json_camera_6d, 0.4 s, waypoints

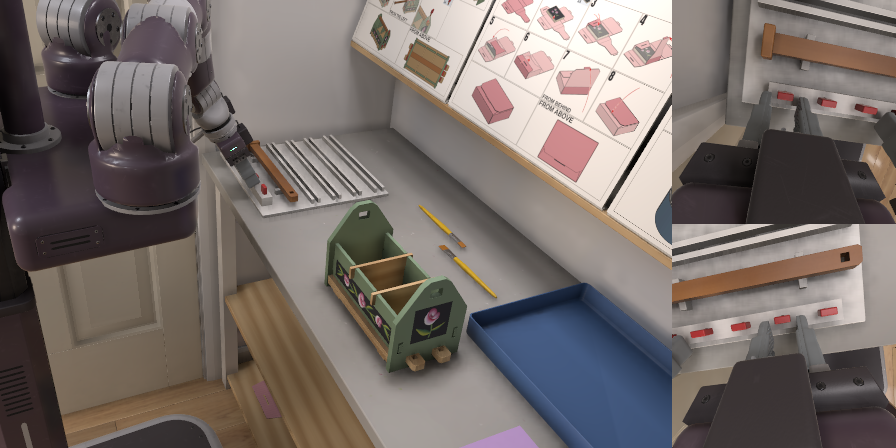R -188 -103 1433, 35 68 65, 42 51 -75, 30. L -250 -180 1545, 28 72 64, 41 51 -75, 30. Base. Camera 734, 7 -84 -53
{"right": {"position": [-0.188, -0.103, 1.433], "rotation": [0.838, -0.534, 0.109, 0.420, 0.506, -0.753], "gripper": 0.030}, "left": {"position": [-0.250, -0.180, 1.545], "rotation": [0.867, -0.474, 0.156, 0.415, 0.511, -0.753], "gripper": 0.030}, "base": [0.000, 0.000, 0.000]}

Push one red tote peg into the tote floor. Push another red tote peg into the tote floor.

{"right": {"position": [-0.188, -0.103, 1.433], "rotation": [0.838, -0.534, 0.109, 0.421, 0.507, -0.752], "gripper": 0.000}, "left": {"position": [-0.250, -0.180, 1.545], "rotation": [0.867, -0.474, 0.156, 0.415, 0.511, -0.752], "gripper": 0.000}, "base": [0.000, 0.000, 0.000]}
